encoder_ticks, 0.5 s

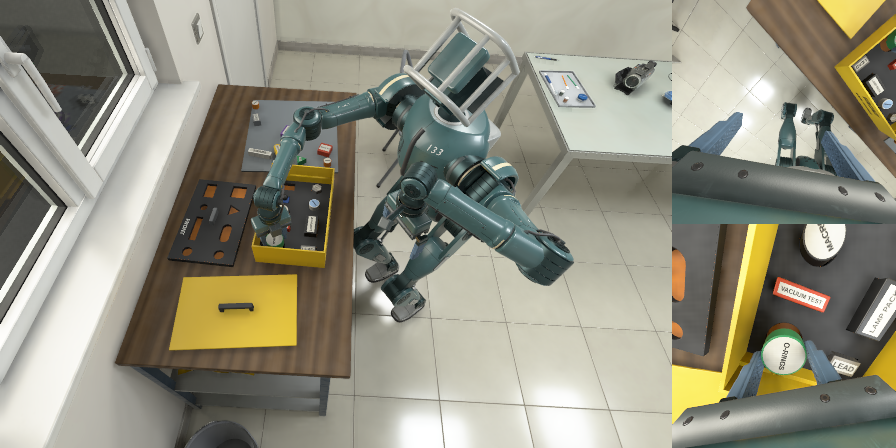R joints 88 10 -95 55 -88 84 137, 583 -67 73, 0 -1 -100, -100 3 0, 57. L joints 133 56 -100 115 -57 103 -119, 349 231 323, 0 0 -100, 0 -100 0, 110. Torso joints 350. Base. Camera 772 586 1107, -31 -48 -82, -87 49 4
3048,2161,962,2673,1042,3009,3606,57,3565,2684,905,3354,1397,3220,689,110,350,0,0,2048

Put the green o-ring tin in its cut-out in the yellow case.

3034,2157,957,2664,1035,2994,3602,52,3565,2684,905,3354,1397,3220,689,110,350,0,0,2048
